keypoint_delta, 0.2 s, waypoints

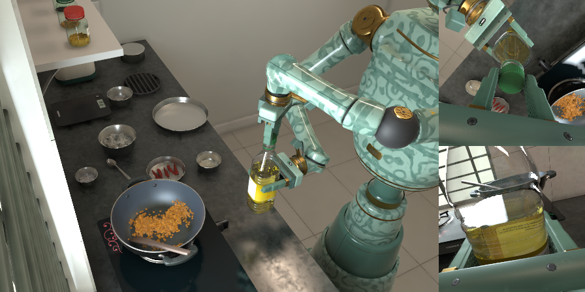R 161 914 882, -89 0 -46, -46 0 89, 70. L 177 748 890, 0 100 0, -51 0 -86, 35. Camera 1107, 3 66 75, 100 -5 0

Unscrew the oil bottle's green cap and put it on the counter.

R500498500497501505501501497 L501487500502499506496499494
